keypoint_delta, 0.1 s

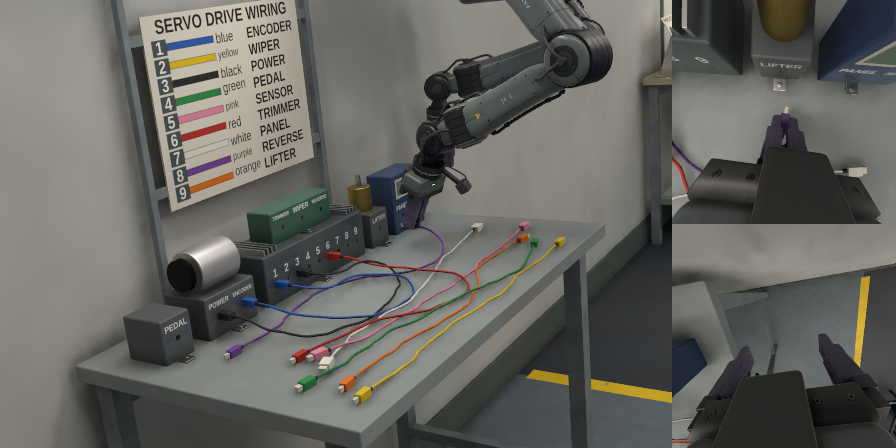R 213 504 2280, -8 100 4, 54 1 84, 94. L 106 531 1888, -31 91 28, 67 0 75, 11. Base. Camera 1411, -3 27 96, 99 11 0

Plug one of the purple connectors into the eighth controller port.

R500500500 L486500479484500485502500498 B500500500
